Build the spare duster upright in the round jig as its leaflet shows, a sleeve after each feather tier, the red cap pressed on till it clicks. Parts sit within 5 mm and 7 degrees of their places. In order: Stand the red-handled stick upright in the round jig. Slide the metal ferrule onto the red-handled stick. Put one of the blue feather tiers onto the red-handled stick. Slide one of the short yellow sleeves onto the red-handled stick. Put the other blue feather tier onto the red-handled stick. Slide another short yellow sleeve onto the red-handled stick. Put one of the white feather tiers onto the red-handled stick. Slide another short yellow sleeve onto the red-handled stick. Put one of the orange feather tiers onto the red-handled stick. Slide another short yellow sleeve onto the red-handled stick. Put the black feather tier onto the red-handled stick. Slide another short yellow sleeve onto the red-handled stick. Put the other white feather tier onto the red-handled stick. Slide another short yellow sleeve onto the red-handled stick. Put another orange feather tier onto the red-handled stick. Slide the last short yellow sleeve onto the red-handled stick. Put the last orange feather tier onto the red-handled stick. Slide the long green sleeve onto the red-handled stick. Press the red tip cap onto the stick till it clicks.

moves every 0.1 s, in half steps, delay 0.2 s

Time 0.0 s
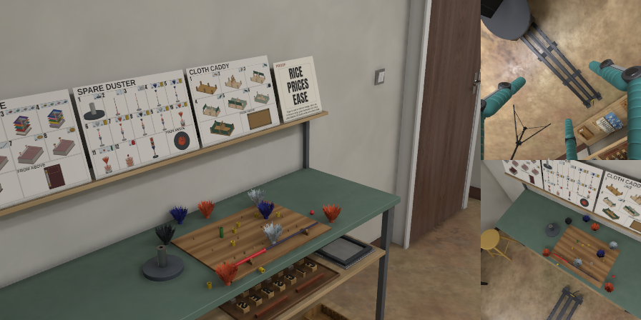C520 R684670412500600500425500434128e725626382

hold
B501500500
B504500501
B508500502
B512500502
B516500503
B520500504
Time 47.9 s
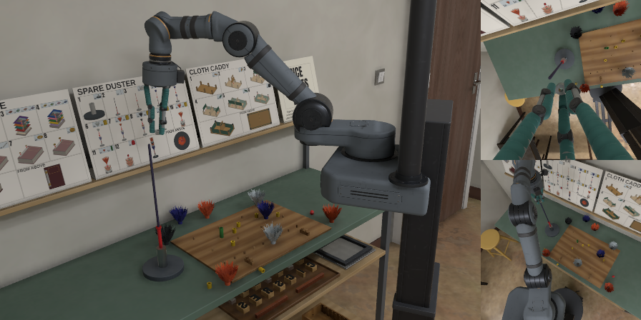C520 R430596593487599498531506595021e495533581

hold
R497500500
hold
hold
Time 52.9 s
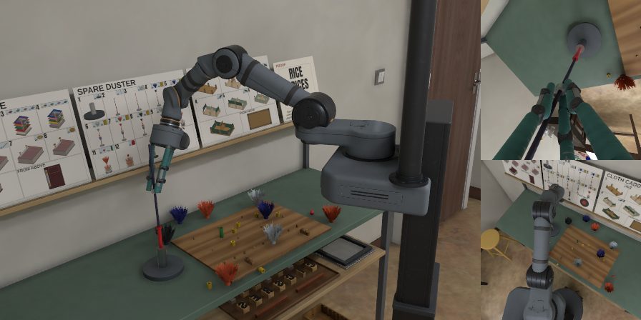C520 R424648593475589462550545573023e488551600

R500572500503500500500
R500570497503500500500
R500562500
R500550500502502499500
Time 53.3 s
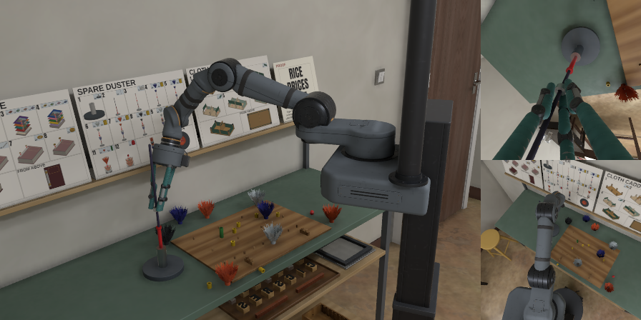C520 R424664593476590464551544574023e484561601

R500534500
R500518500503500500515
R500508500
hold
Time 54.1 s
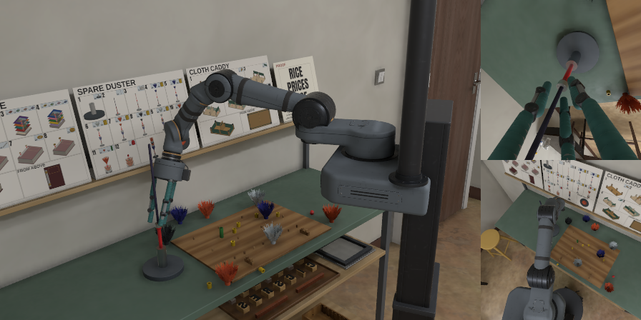C520 R424672593476591465551542575038e482567601

hold
R502490503
R506480508
R511462517
R516448523
R526448536
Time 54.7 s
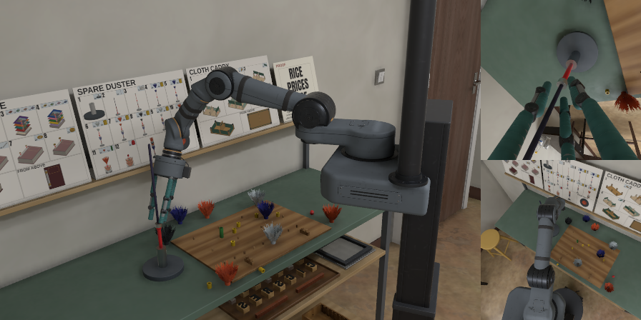C520 R425668595476591465551542575038e484563602

R537458547
R549476558502498496500
R561492564508498494540
R572508566513496490540
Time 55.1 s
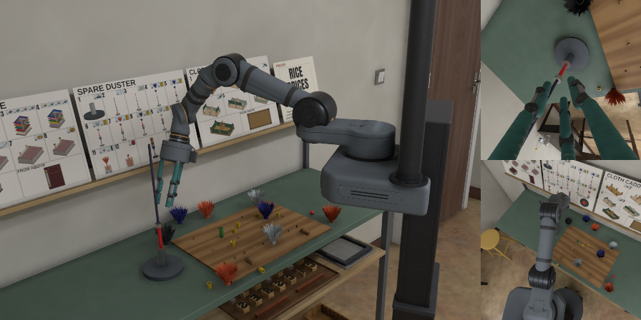C520 R433659604477591466551541575038e490554607

R581518561517494489540
R584524558520494487540
R587524559522494485540
R584524558522494485536
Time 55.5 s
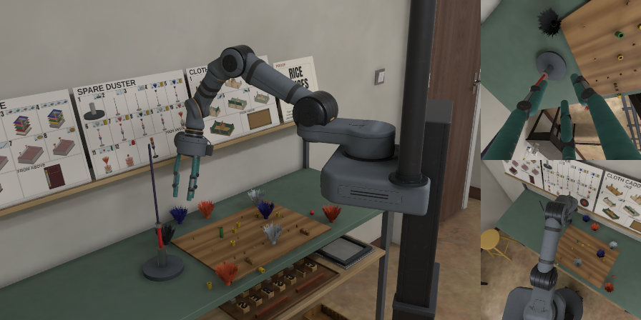C520 R450662618484596476551529581062e495549612

R584526558522494485500
R585526560522494485500
R584524558520494487500
R585524556516494488500
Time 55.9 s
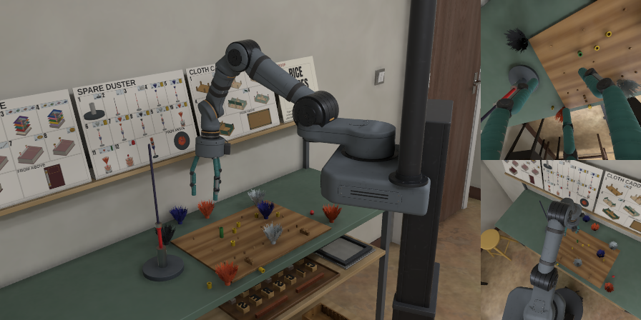C520 R468667631494599491550511586098e500547616

R586524557511494491500
R584524558506494495500
R583524557503494498500
R583524557502494499500
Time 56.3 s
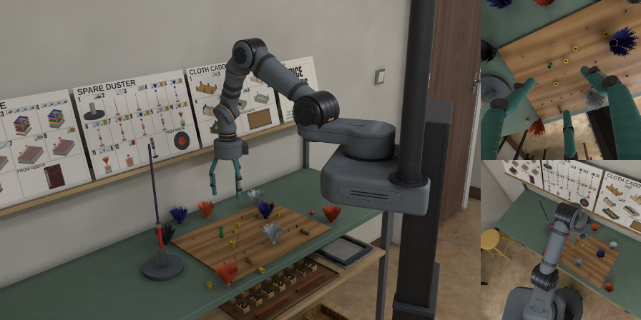C520 R486672643500600499546501589098e506547624

R583524554503494500500
R575522550505494503500
R566518545509496505500
R543512532511498507500e536500536
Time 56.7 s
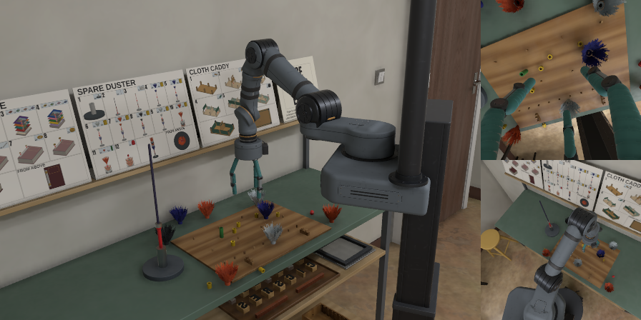C520 R504677655498600501542500591098e517549636

R526508520512498506500e522498528
R518506516511498504500e519498524
R516504513509500505500e520500520
R519504511508500507500
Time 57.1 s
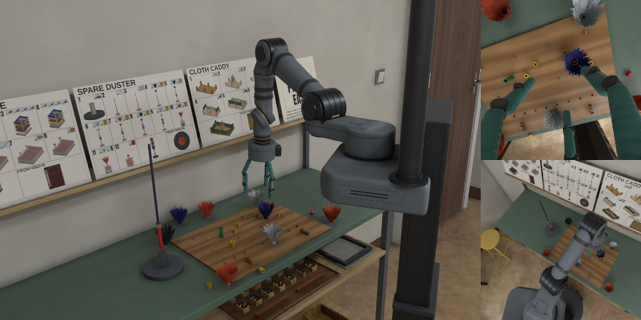C520 R511680661494599509540494591098e522549643

R516508513512498509500
R519520521517498512500
R521526527518498514500
R520528525514498512500
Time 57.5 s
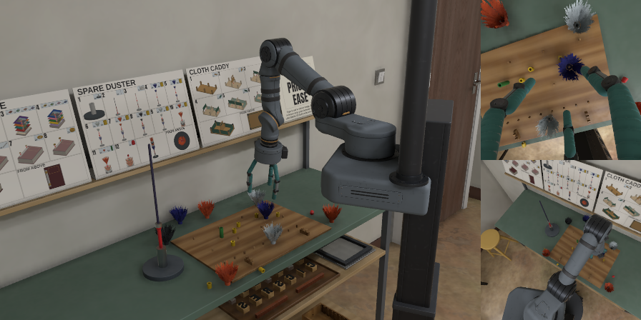C520 R515682664488597519540488591098e526551647

R516524520512500509500
R507518512509500505500
R502510506
hold
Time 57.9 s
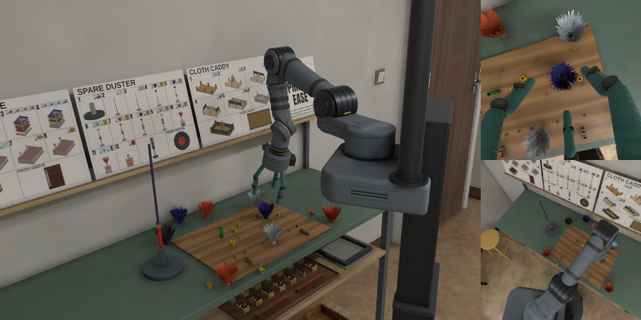C520 R518687669481594527540482590098e529559652

hold
hold
hold
R497508502
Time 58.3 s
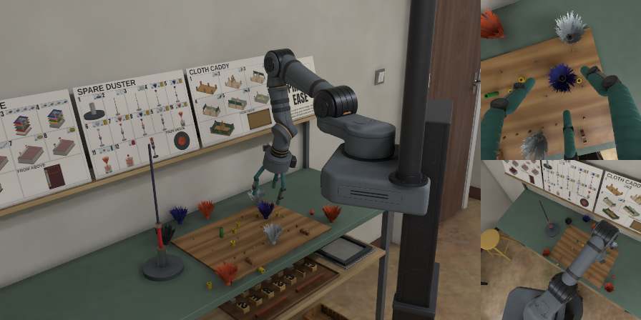C520 R518688669481594528540482590098e529559653

R496520508
R494536512
R492546516
R491550517
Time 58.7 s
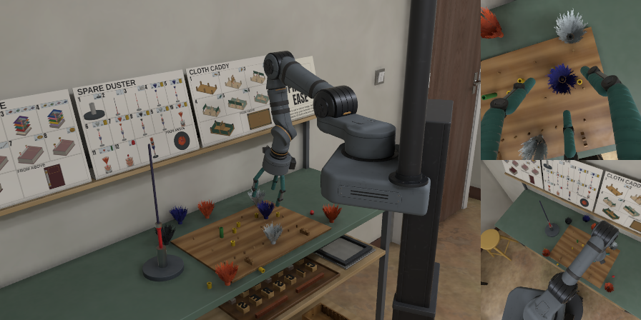C520 R518692671481594528540482590098e529564654

R490548516
R493534511
R497520505
R498508504
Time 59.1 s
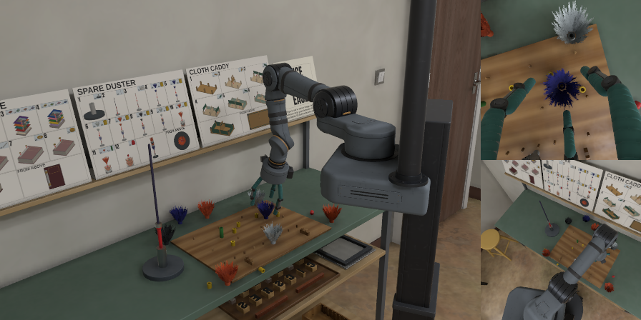C520 R516702674481594527540482590098e528573656

hold
R500500500
R500500500500500500460
R500500500500500500460
R500500500500500500460
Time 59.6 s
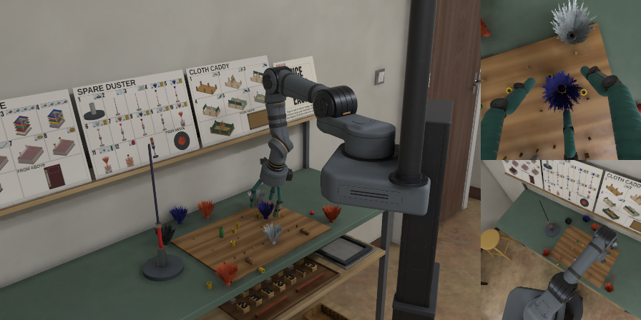C520 R515703674481594528540482590098e528575656

R500500500500500500460
R500500500500500500460
R500500500500500500490
R502500499500500500490
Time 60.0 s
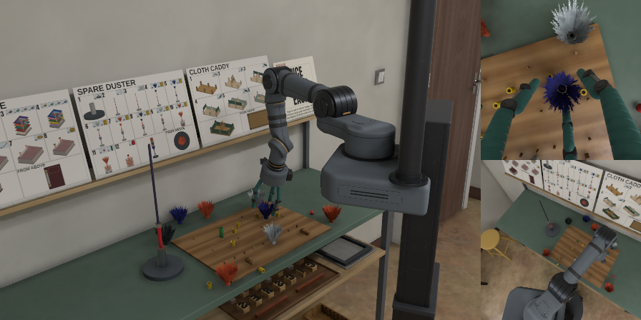C520 R515703674481594528540482590074e528575656

R500500500500500500490
R500500500500500500490
R500502500500500500490
R500502500500500500490
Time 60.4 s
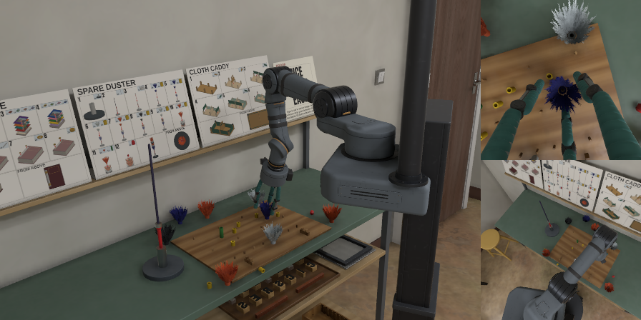C520 R515703674481594528540482590059e528575656

R500500500500500500490
R500500500500500500490
hold
hold
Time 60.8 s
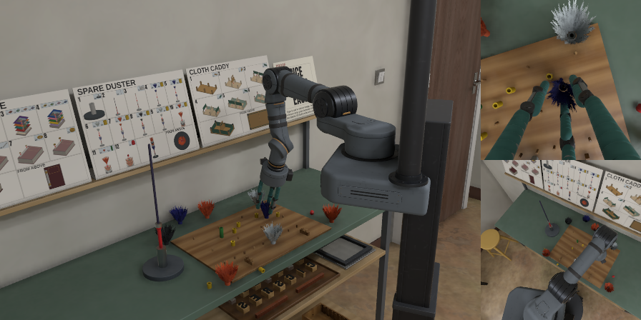C520 R515703674481594528540482590046e528575656

R500500500500500500492
hold
R500500500500500500504
hold
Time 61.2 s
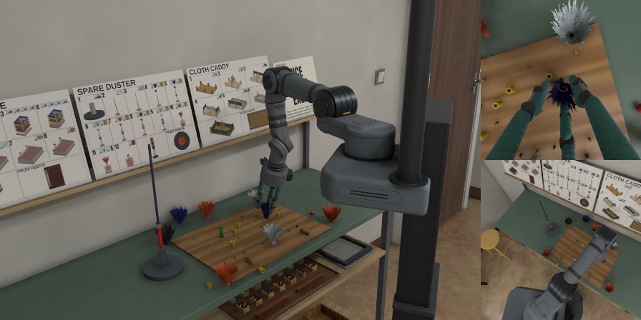C520 R515703674481594528540482590045e528575656

hold
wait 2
R500492500
R500480500
R499456498
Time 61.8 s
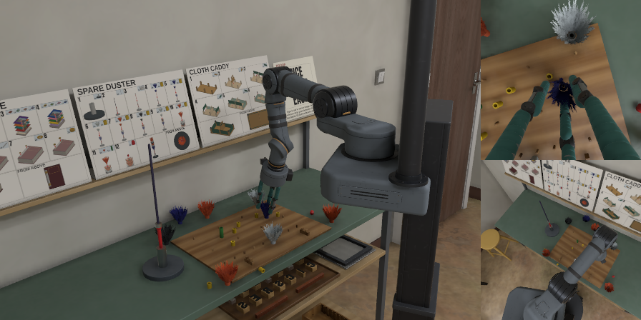C520 R515703674481594528540482590045e528574656

R497434500
R490416497500498500500
R482406494497494500500
R469406486496492498500
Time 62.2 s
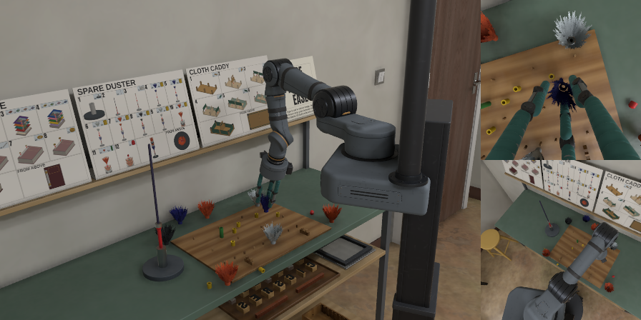C520 R515692674481594528540481590045e529561653

R458408479496490498500
R448414470496490498500
R442416462496488498500
R441418457496488498500
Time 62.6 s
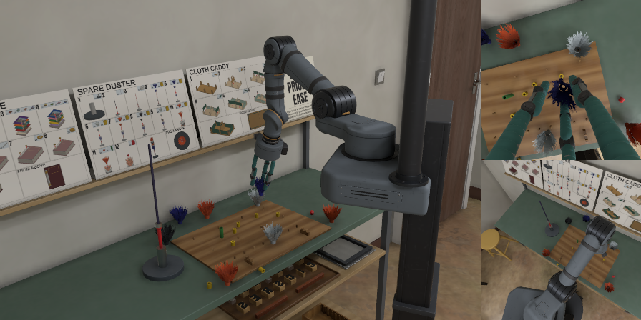C520 R508671671480595525535483592045e528542641

R440420453496490498500
R439424451498490497500
R438426447498490497500
R438428444496492498500
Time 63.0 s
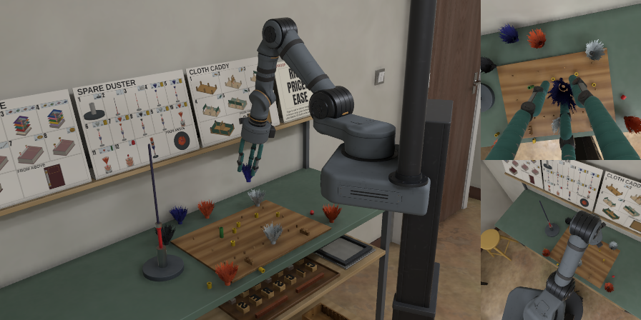C520 R495654661479596521527485595045e527529625

R438428444496492498500e493468429
R440430443496492498500e492474432
R435430440499494498500e495478438
R437432440499494498500e494482444
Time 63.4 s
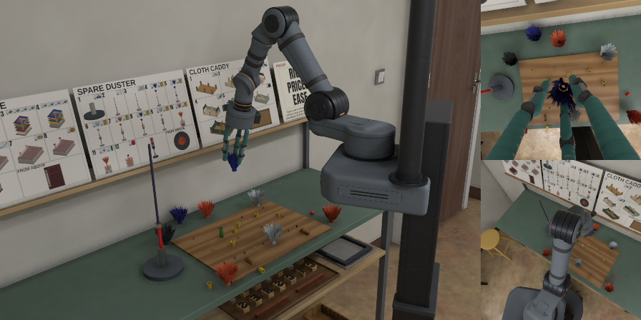C520 R483638649479596517521487597045e527521610

R439434439497494500500e493486449
R438434437497496500500
R439434436497496500500
R441436435497496500500
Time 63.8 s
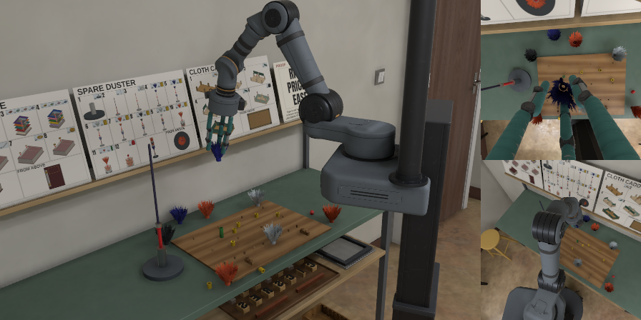C520 R469623636480597516517488598045e526518599

R442436433497496500500
R443438431496496501500
R444438429496496501500
R447438427496496501500
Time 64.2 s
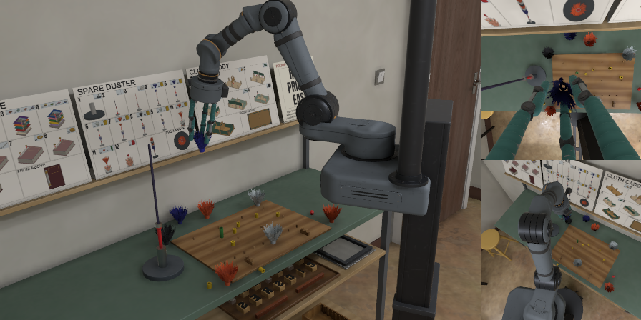C520 R457609622480597513514490598045e523517590

R449440426496496501500
R451446424496498501500
R450456427496498501500
R450470430496498501500
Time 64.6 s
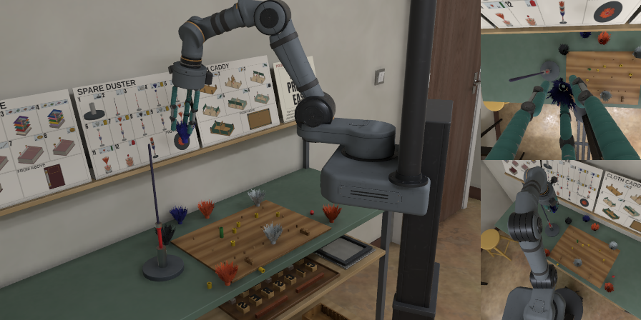C520 R446595606479597509511493599045e517518583

R451480437
R454490447
R462498461
R475502474
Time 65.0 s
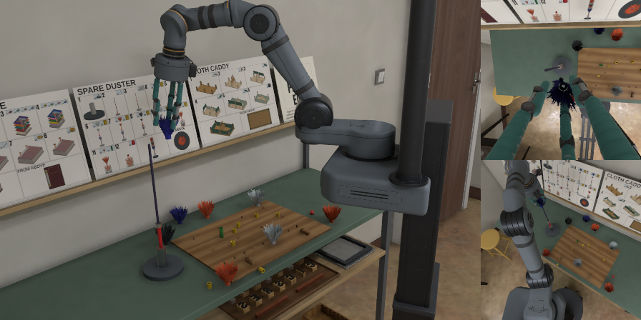C520 R436589591479597507510495599045e508522576

R486502486
R492500493
hold
R500500500
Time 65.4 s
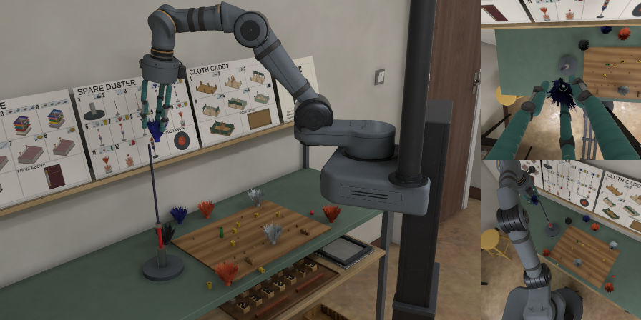C520 R431589586478597507510495599045e505524574

hold
hold
R497500502
R494500505
R492502506
